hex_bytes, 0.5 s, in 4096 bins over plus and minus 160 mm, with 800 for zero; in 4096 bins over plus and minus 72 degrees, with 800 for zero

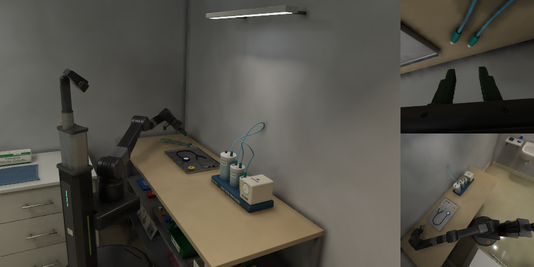R -91 731 2355, 70 71 9, -11 -1 99, 34. Base. Camera 833, 1 29 96, 100 -4 0

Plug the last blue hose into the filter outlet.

8657BE8EF80781280EB12800800800
